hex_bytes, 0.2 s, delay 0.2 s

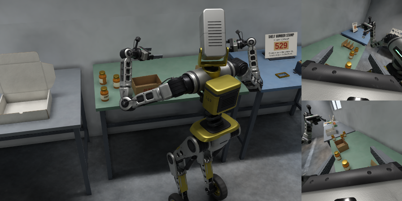R 472 872 1789, -95 26 17, 17 -5 99, 110. L 31 821 1602, 80 24 54, 56 -2 -83, 110. Base. Camera 1174, 0 60 80, 100 -1 0

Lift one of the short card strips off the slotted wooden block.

6A88748678C86B87A06A3800800800800800800000800800800
